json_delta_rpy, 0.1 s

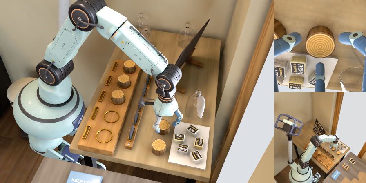R 457 -107 48, 0 0 -100, 34 94 0, 69, tips 0 -43 146, 37 22 146, -37 21 146. Base. Camera 524 -864 1013, -16 67 -72, 97 23 0

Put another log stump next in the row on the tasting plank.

{"arm": {"position": {"x": -0.1, "y": -0.2, "z": -5.4}}}
